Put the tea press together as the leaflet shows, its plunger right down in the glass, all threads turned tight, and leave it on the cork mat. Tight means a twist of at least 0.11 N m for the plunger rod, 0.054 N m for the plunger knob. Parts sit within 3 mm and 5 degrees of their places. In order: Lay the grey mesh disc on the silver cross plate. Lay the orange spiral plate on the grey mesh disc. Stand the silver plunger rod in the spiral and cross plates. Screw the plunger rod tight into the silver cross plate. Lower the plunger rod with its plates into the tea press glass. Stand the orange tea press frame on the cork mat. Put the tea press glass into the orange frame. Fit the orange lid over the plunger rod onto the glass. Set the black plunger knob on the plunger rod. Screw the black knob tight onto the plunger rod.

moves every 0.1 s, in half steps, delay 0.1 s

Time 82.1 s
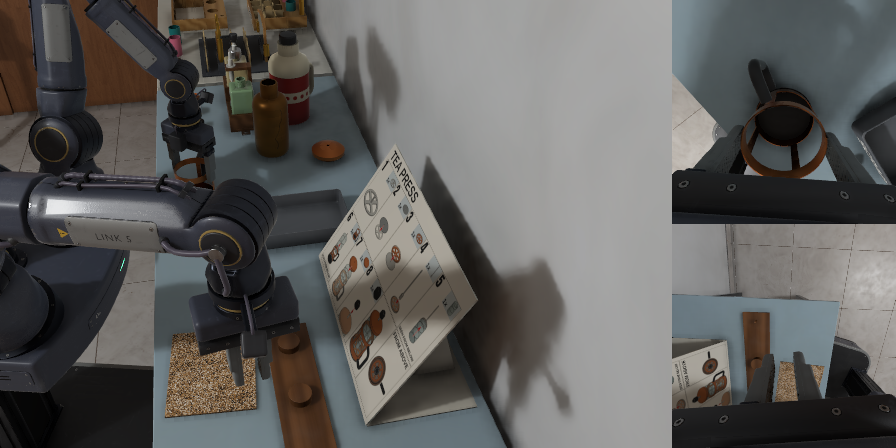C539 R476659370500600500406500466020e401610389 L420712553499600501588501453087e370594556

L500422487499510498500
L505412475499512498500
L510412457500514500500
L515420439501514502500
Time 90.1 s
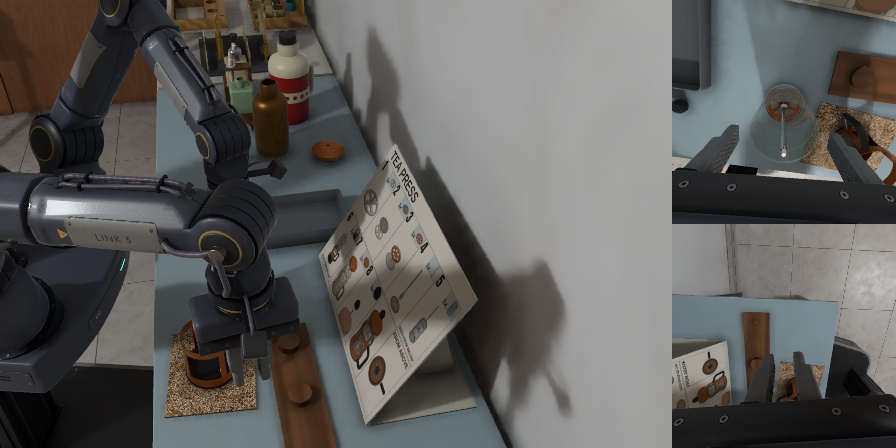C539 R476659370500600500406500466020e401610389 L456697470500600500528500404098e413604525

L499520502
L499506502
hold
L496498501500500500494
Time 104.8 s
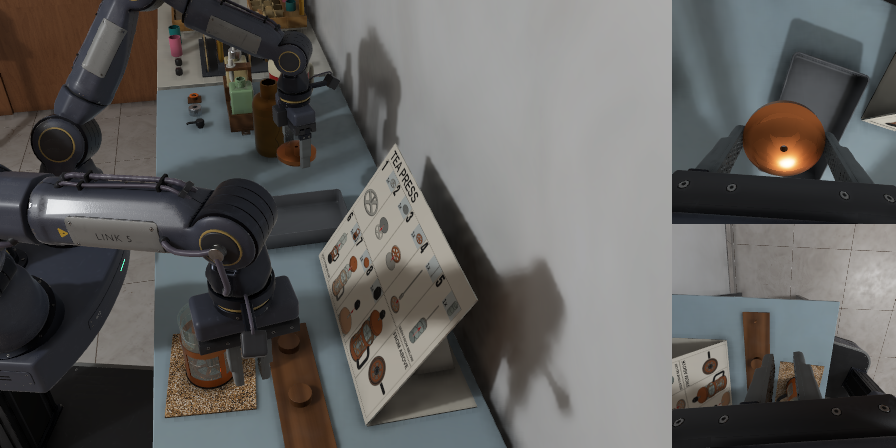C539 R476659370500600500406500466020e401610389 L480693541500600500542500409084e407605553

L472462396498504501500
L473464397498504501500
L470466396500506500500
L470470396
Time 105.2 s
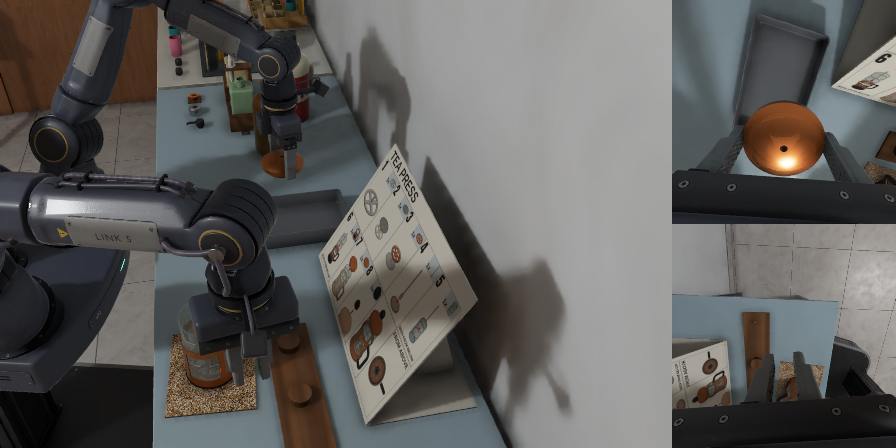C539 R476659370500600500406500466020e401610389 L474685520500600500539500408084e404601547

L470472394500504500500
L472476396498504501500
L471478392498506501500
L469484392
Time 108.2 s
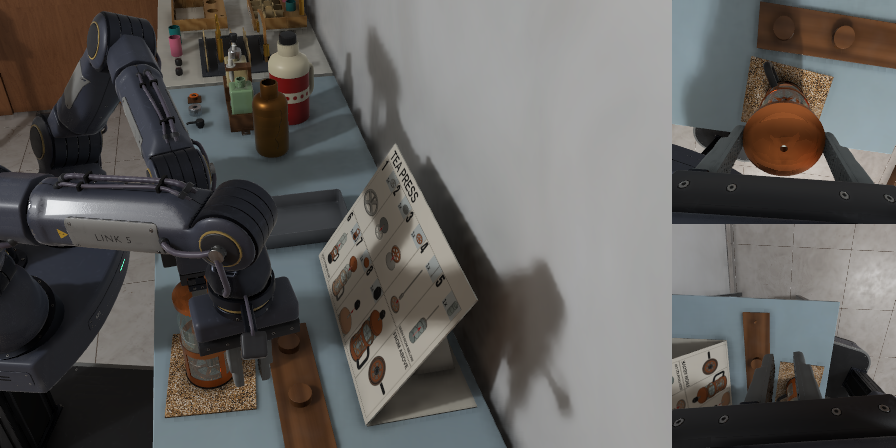C539 R476659370500600500406500466020e401610389 L448687429500600500527500404084e413611497

L496526501
L498528501
L498530501
L498526501
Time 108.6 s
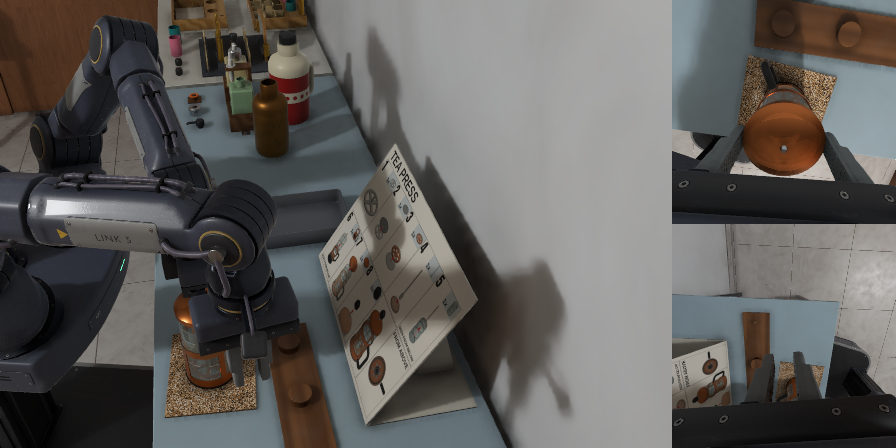C539 R476659370500600500406500466020e401610389 L448693429500600500527500404084e414612496

L498518501e513510500
L499510502e509508503
hold
hold
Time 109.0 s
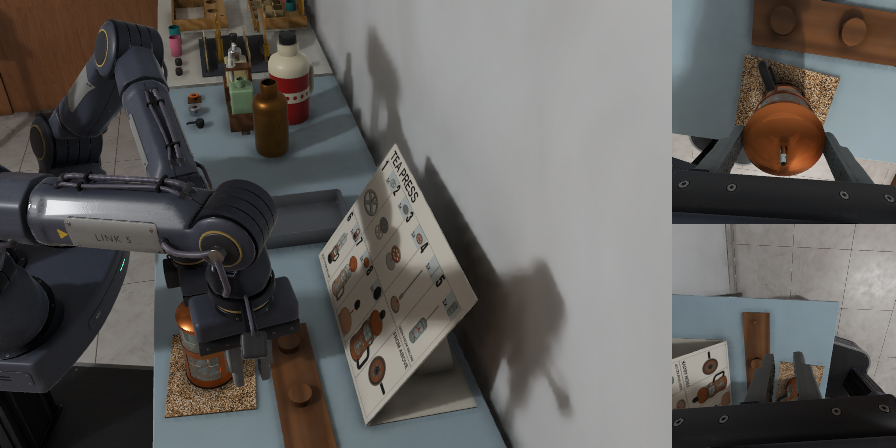C539 R476659370500600500406500466020e401610389 L448697429500600501527501404084e416614496

L498500501498500501505
hold
L497498503500500500500
hold
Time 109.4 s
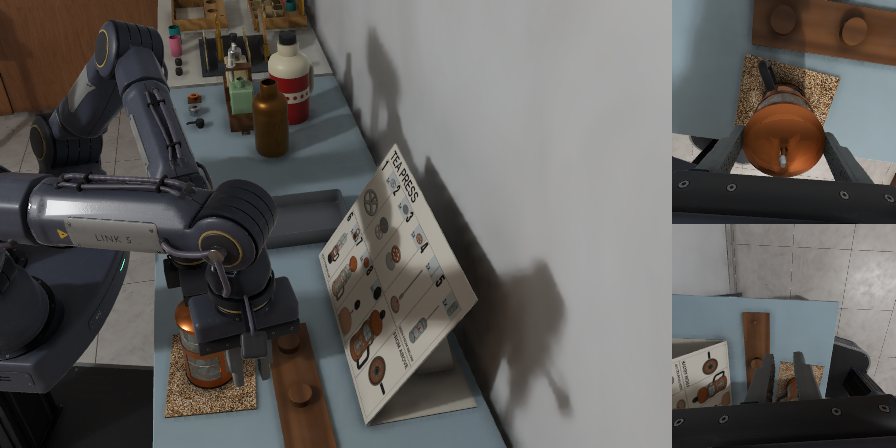C539 R476659370500600500406500466020e401610389 L448697429500600500527500404084e416614496

hold
L499498502500500500516
hold
hold
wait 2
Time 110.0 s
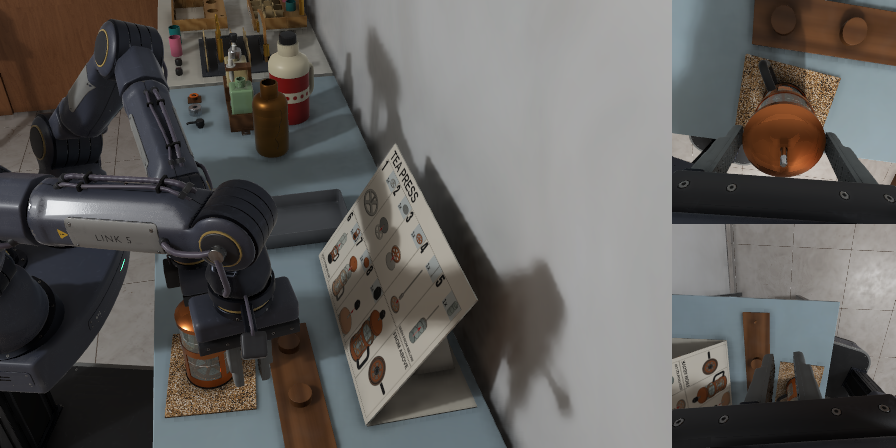C539 R476659370500600500406500466020e401610389 L448697429500600500527500404096e416614496

hold
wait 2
L498472501
L499442502500500500495
L497412505
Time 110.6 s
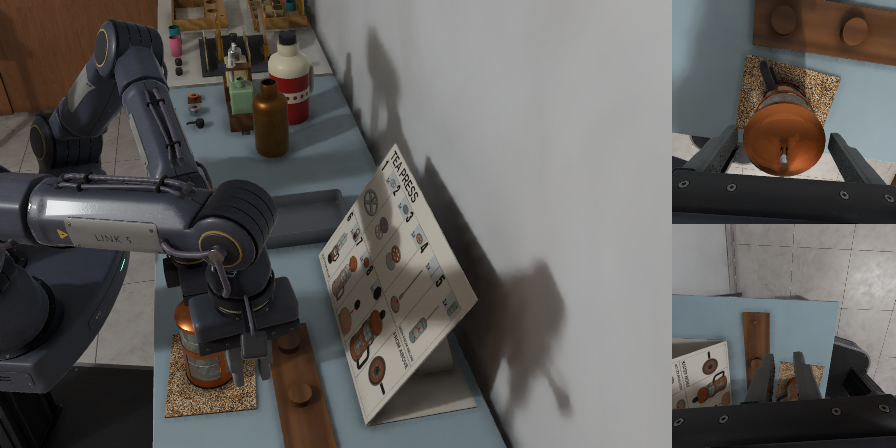C539 R477659370500600500406500466020e401610389 L448695429500600500527500404100e416613496

L496406514
L491430547
L487476581500498500495
L487516600
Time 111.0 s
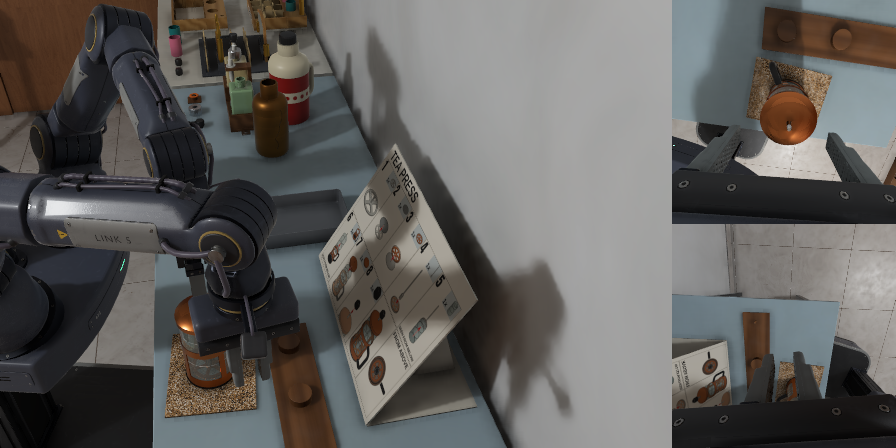C539 R476659370500600500406500466020e401610389 L447679433500600500527500404095e412608502

L485538603500498500495
L483550603
L483550601500498500495
L485550601
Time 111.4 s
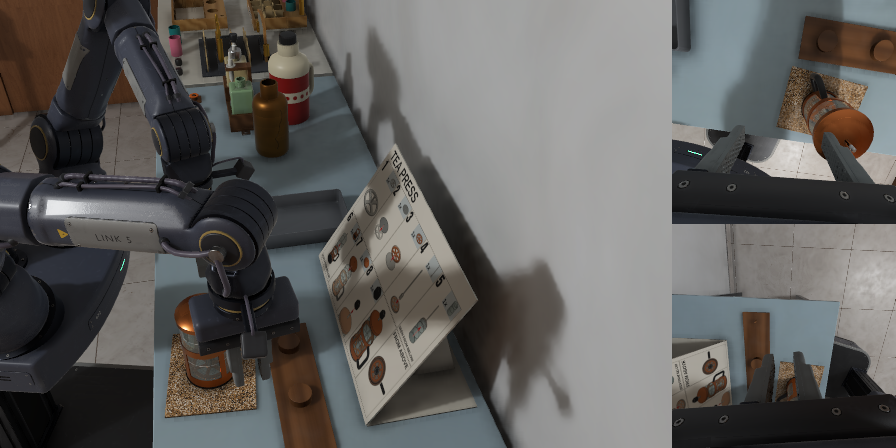C539 R476659370499600500406500466020e401610389 L445685453500600500529500404085e408601518

L485548601500500500495
L485548601
L484548599500498500495
L484550599e486498550
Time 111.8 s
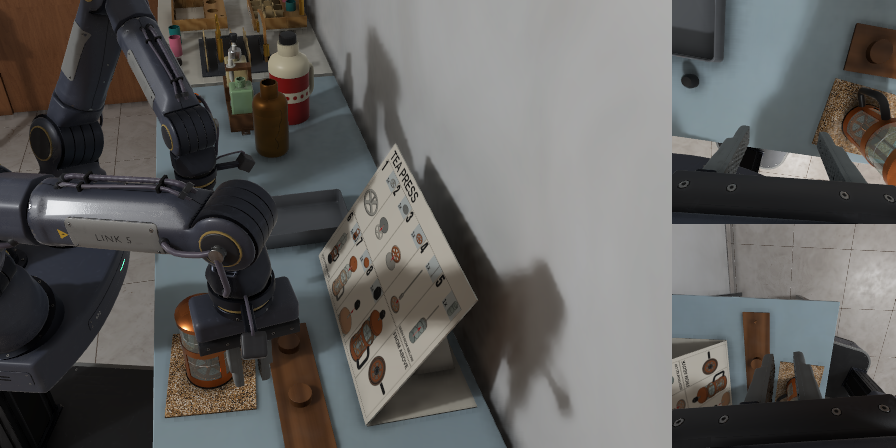C539 R476659370500600500406500466020e401610389 L442696474500600500529499404075e403598531

L485550603502498499495e488500550
L485550601
L485550601500498500495
L484548599
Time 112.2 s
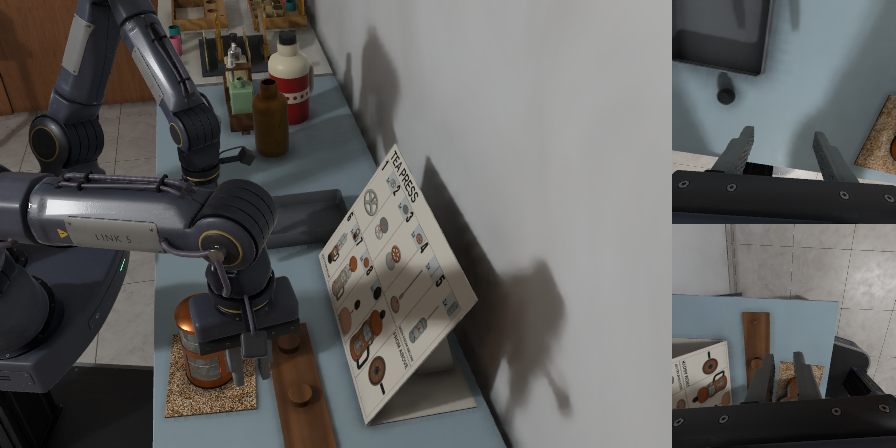C539 R476659370500600500406500466020e401610389 L440707495500600500530500405065e400598541

L486544592500498500495
L487536575
L491526553502500499495
L496512526
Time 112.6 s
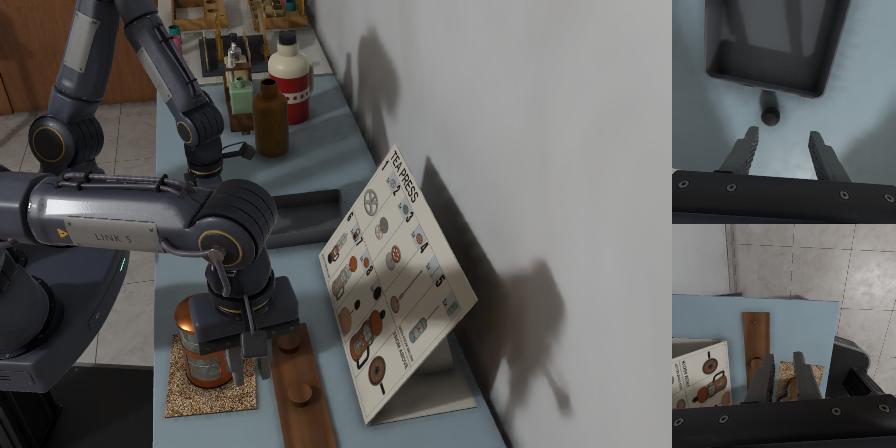C539 R476659370500600500406500466020e401610389 L437716514500600499531499405055e398598548

L497504509500500500495
hold
L498498501500500500497
L500500500
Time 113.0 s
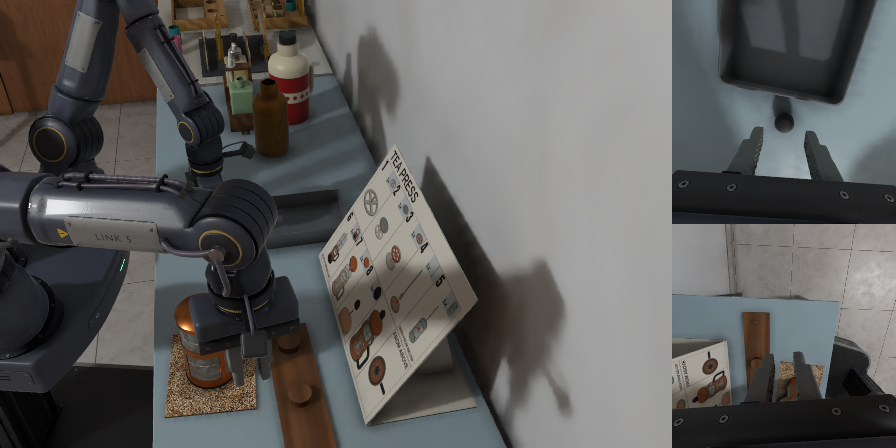C539 R476659370500600500406500466020e401610389 L437718517500600500531499405045e398599549

L500516500
L500532500
L498542501
L498542501
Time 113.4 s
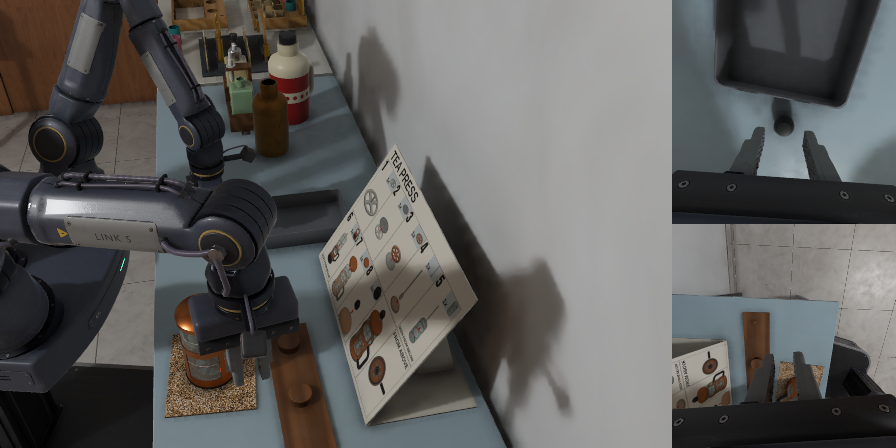C539 R476659370500600500406500466020e401610389 L437721517500600500531500405042e401600548

L498540501
L498532501500500500500
L498518501
hold
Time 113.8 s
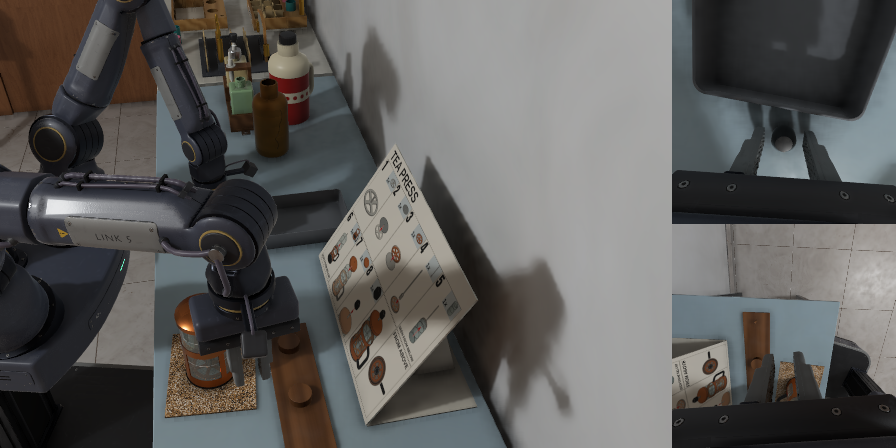C539 R477659370500600500406500466020e401610389 L437730517500600500531500405042e408603544

hold
L498498501500500500460
L498498501500500500460
L500498500500500500460
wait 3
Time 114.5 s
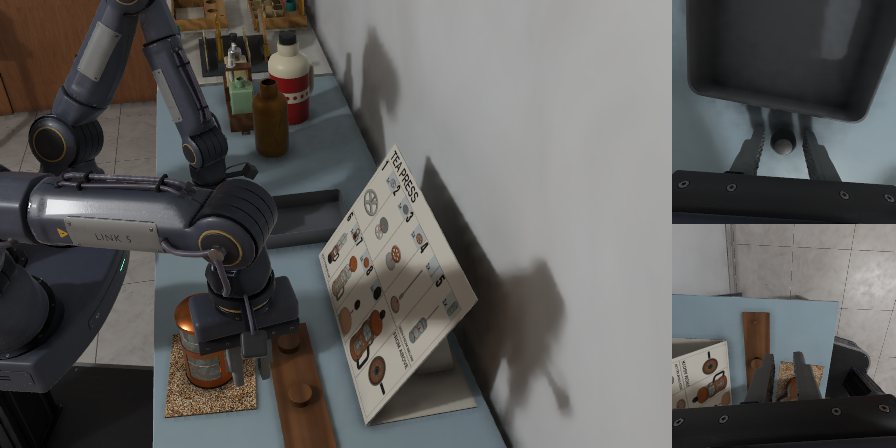C539 R476659370500600500406500466020e401610389 L437730517500600500531500405042e409603544

hold
hold
L498500501500500500468
hold
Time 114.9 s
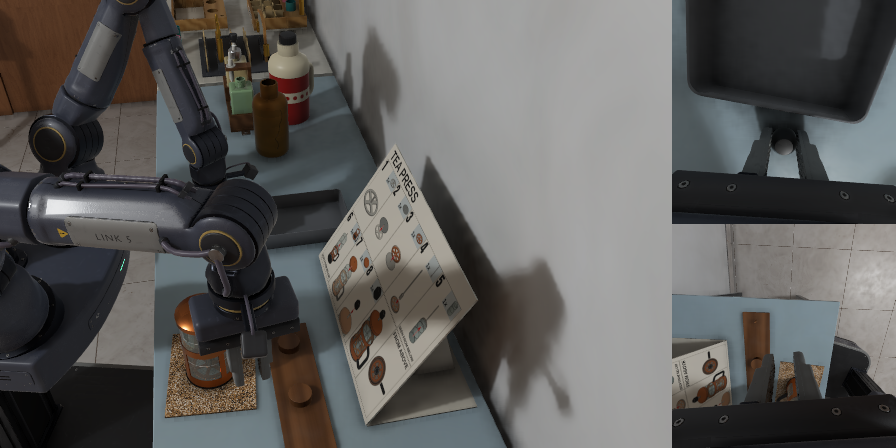C539 R476659370500600500406500466020e401610389 L437730517500600500531500405026e409603544

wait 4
L497474497500494500500
L496446487500488500500
L490434455500478500500
L486438421500470500500
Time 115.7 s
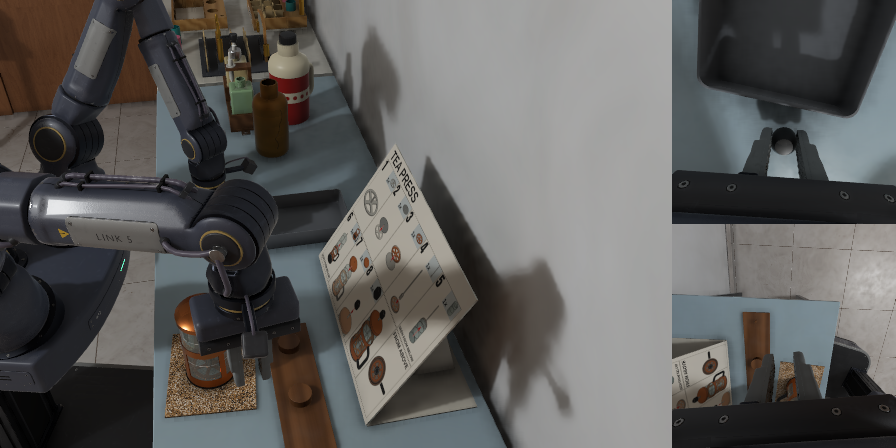C539 R477659370500600500406500466020e401610389 L437725516500600500535500406025e405601545

L487444404500468500500
L492446398500468500500
L498446398500466500500
L502444397500466500500
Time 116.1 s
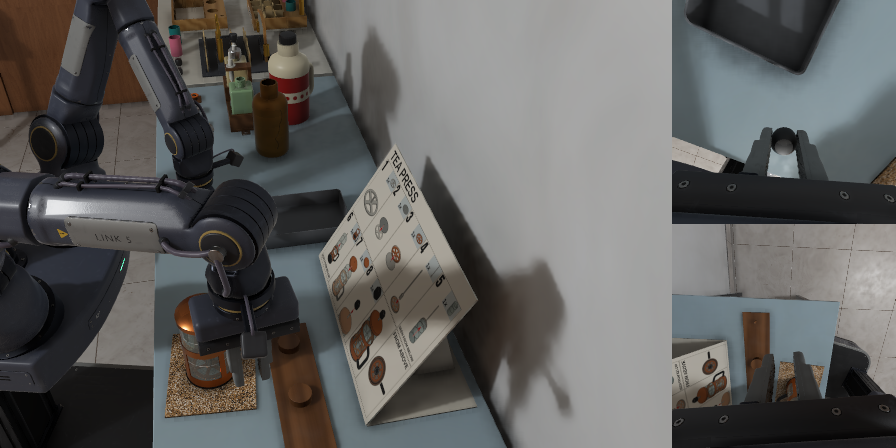C539 R476659370500600500406500466020e401610389 L435713498500600500555500416025e399597538

L508446401498468501500
L512446402498468501500
L518446400500466500500e514506450
L522444401499466498500e517510445
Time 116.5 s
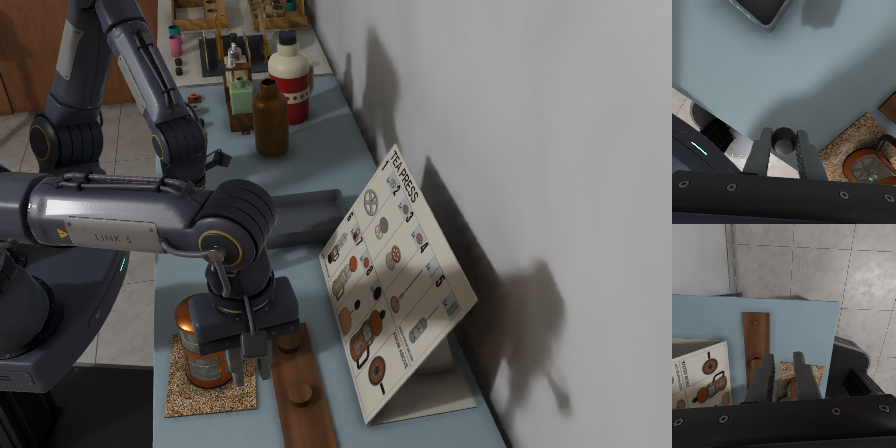C539 R476659370500600500406500466020e401610389 L436702476499600500573501432025e400596528

L525444403499468498500
L525446404499468498500
L528446406500468500500
L528446406498468501500
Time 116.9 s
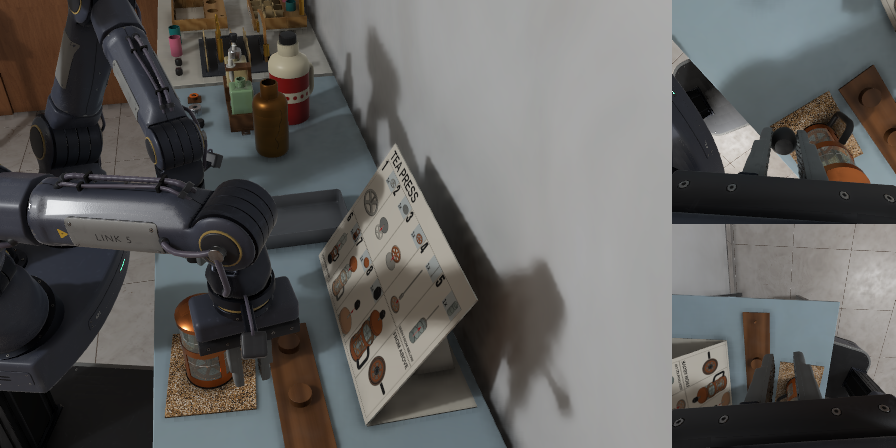C539 R476659370500600500406500466020e401610389 L441690455500600501588500452025e402599515

L526446406498468499500
L524450413499470498500
L518458430499476498500
L514470450499484498500
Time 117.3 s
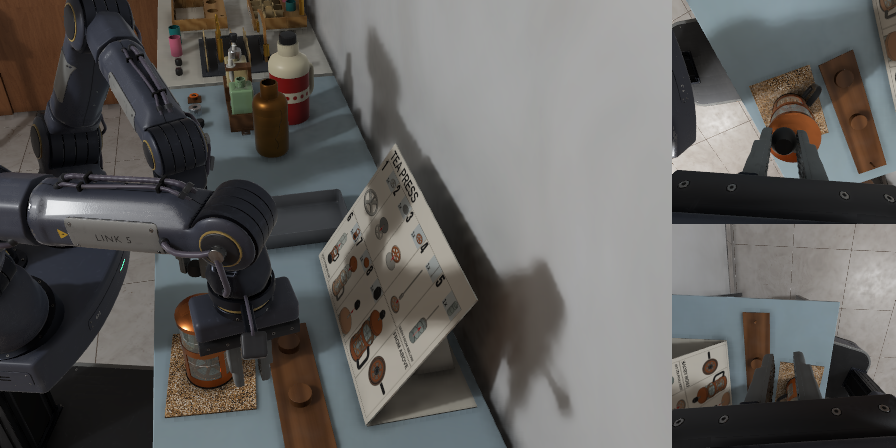C539 R476659370500600500406500466020e401610389 L446679435500600501596501473025e405604500

L508484477
L501494496498498501500
L499498502
hold
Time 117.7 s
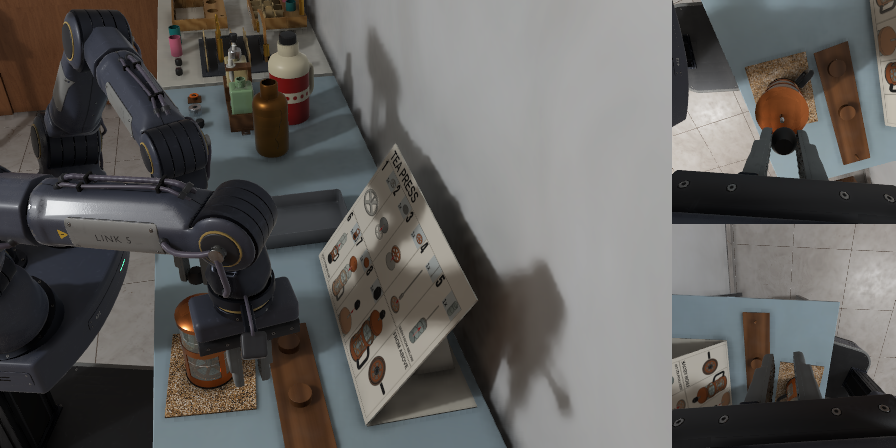C539 R476659370500600500406500466020e401610389 L448675428500600500598500480025e406607494

L499502502
L497522505
L496540507
L495544506
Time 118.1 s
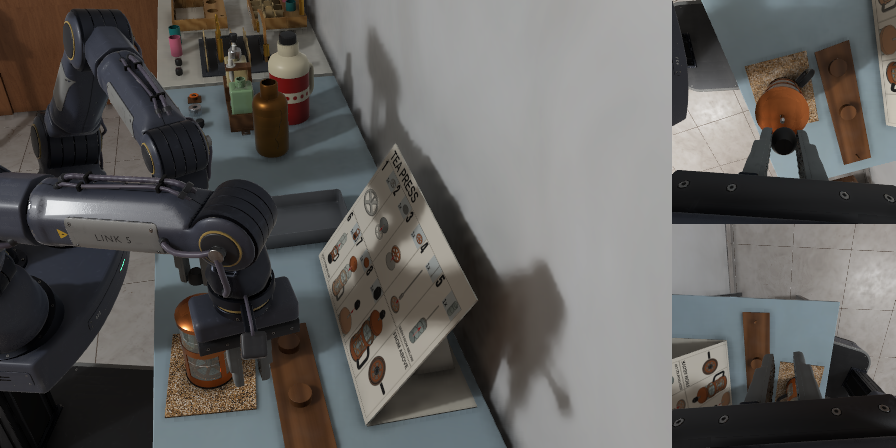C539 R476659370500600500406500466020e401610389 L448677428500600500598500480025e406607494

L497536503
L497528503
L497522503
L499512502
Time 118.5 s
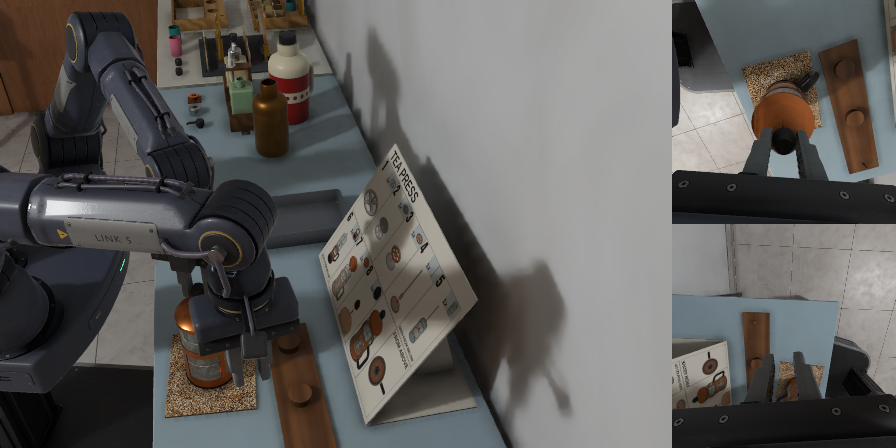C539 R476659370500600500406500466020e401610389 L448685429500600500598500480025e407608493

hold
hold
L499506502
L497508503502506499500
L497508503502542499500
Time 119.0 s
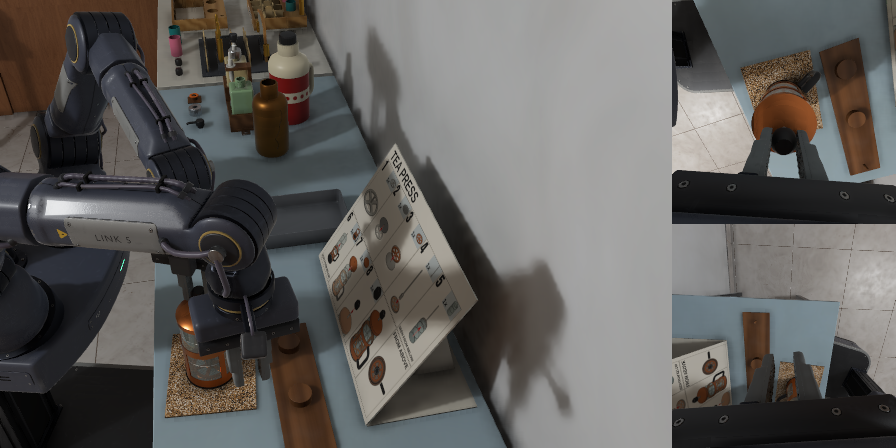C539 R476659370500600500406500466020e401610389 L448686429500600500598500480025e407608493

L499508502502582499500e525510513
L499508502500604500500
L499508504500608500500
L497508503500610500500
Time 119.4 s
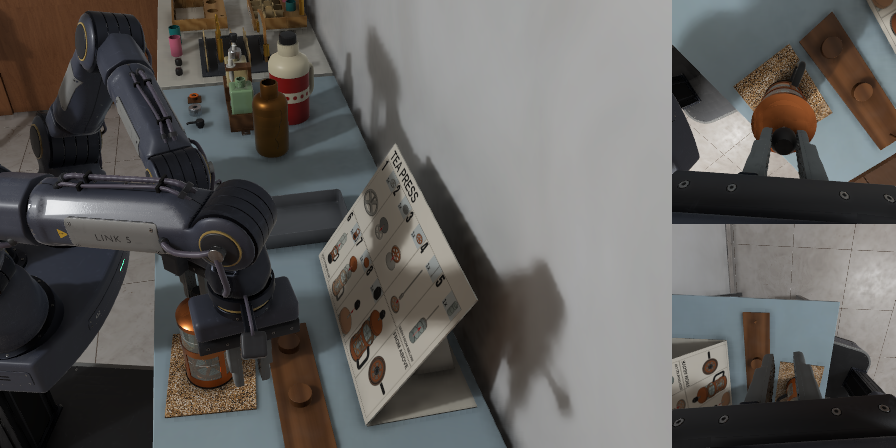C539 R476659370500600500406500466020e401610389 L448686429500600500579500438025e411609496

L497508503502608499500
L497508503502608499500
L497508505500608500500
L497508505500610500500
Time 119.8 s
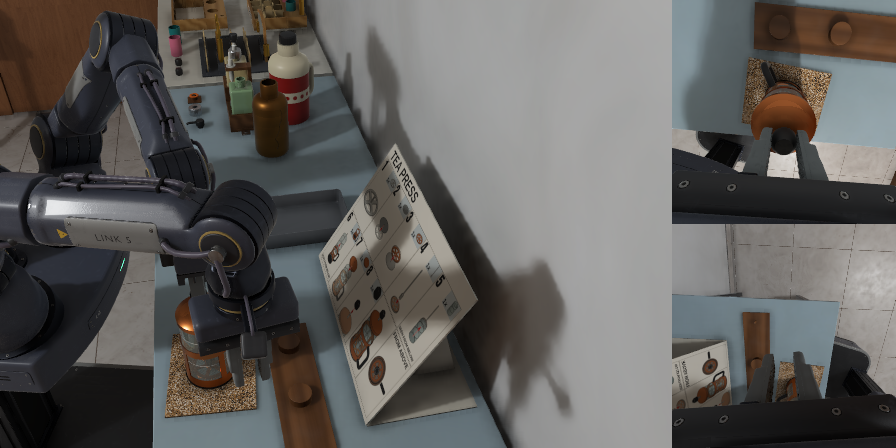C539 R476659370500600500406500466020e401610389 L448686429500600500513500401025e415611498

L497508505502610499500e529522512
L497508503502608499500
L499508504502608501500
L499508504502610501500
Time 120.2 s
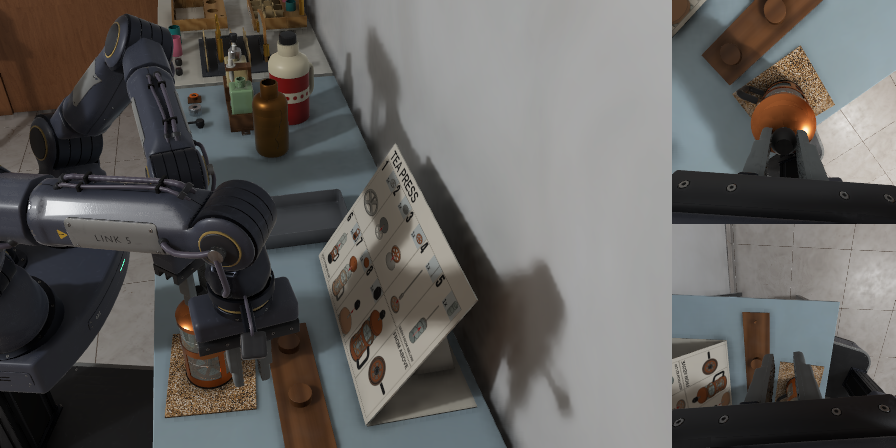C539 R476659370500600500406500466020e401610389 L448686429500600500440500420025e420614501

L497508505502608499500
L497508505500606500500
L499508504500606500500
L499508504502610499500
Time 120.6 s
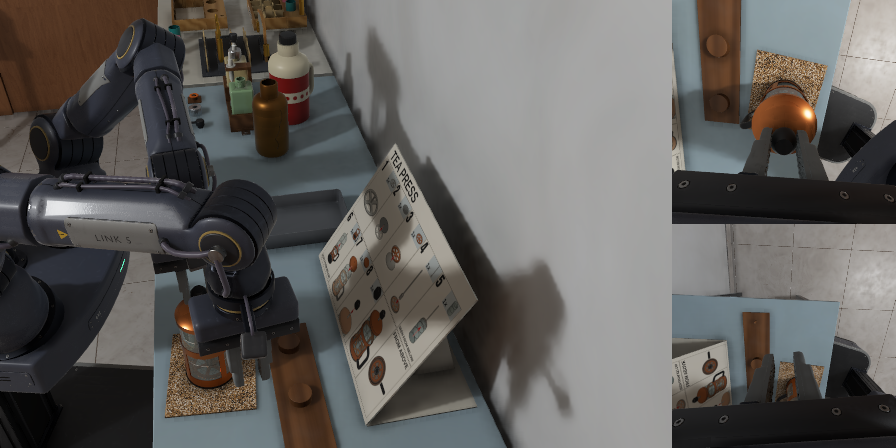C539 R476659370500600500406500466020e401610389 L448686429500600500401500484025e423617503

L499508504502610499500e527526506
L499508504502608499500
L499508504500608500500
L499508504500610500500
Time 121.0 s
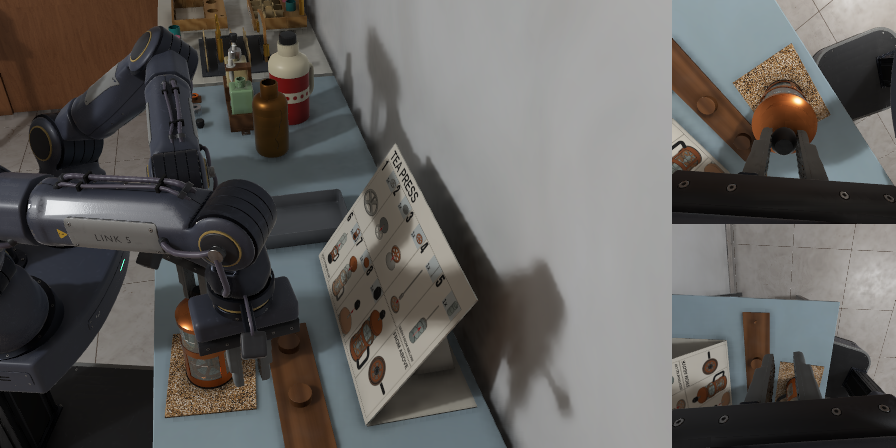C539 R476659370500600500406500466020e401610389 L448687429500600500418500557025e428621505

L499508504502608499500
L499508502502610499500
L499508504500608500500e522528504
L499508504500608500500e523530506
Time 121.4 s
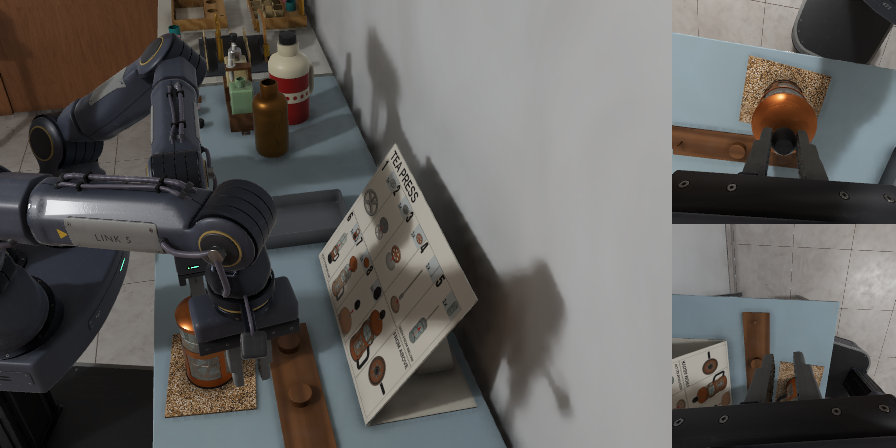C539 R476659370500600500406500466020e401610389 L448687429500600500482500598025e431625505

L501508502500610500500
L501506502500608500500
L499506502500602500500
L499502502500566500500
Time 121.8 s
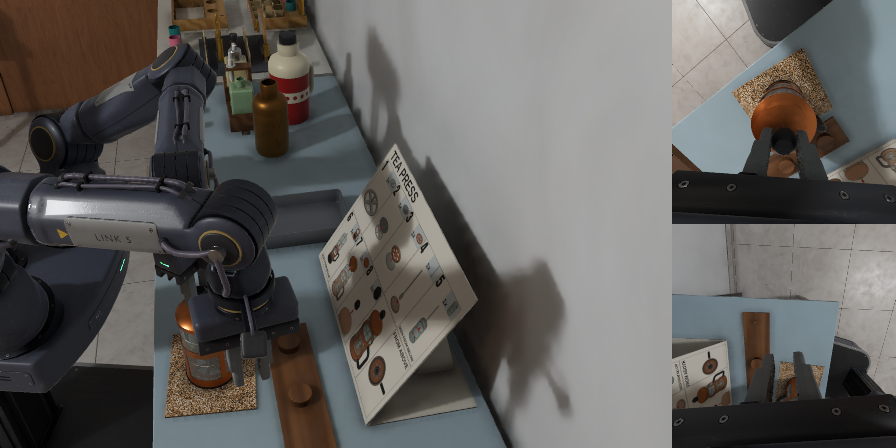C539 R476659370500600500406500466020e401610389 L448687429500600500556500583025e434629506

L499500502500528500512
hold
hold
hold
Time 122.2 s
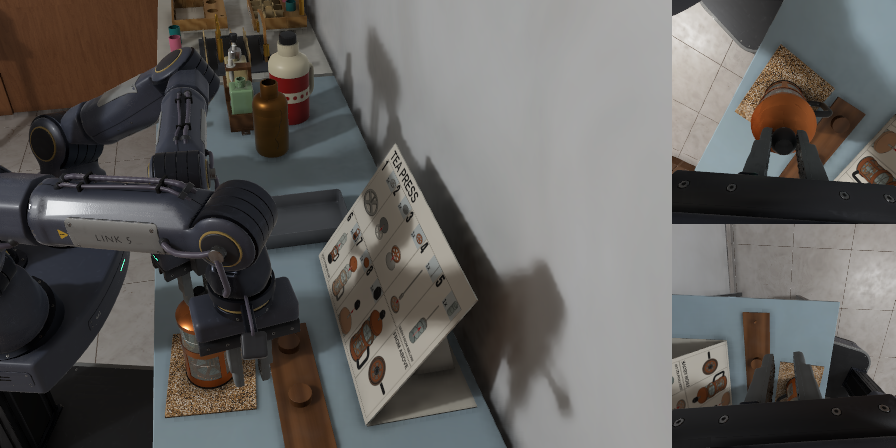C539 R476659370500600500406500466020e401610389 L448687429500600500578500563025e435631506

L499498502
hold
L497498503500492500500
L497498503500456500500
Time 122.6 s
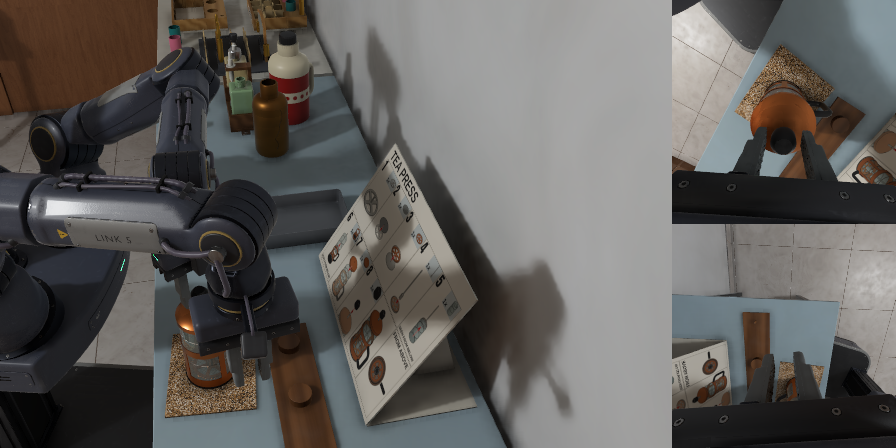C539 R476659370500600500406500466020e401610389 L448687429500600500577500563037e435631506

L498498501499418498500e493490498
L499498502499398498500
L499500502500394500500
L499498502500392500500
